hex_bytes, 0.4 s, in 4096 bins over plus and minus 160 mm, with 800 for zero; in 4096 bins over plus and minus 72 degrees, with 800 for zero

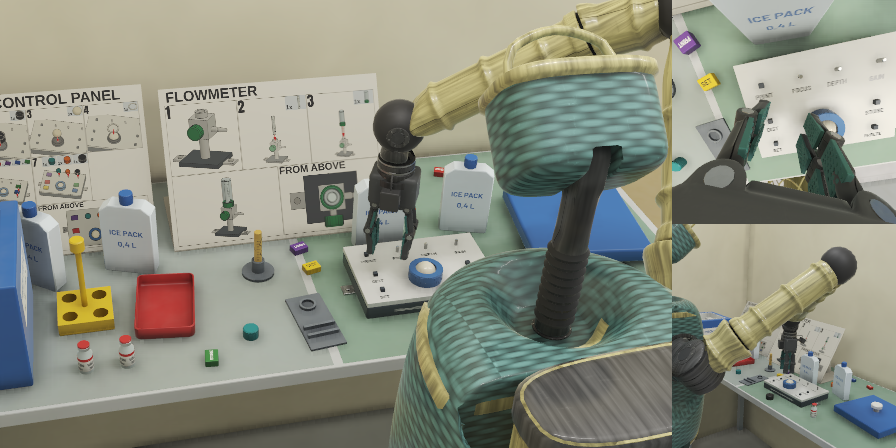R 136 1008 1420, 0 100 0, 97 0 -23, 47. Camera 1109, 2 57 82, 100 -4 0

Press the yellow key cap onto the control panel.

88C2E193A8038064B8946
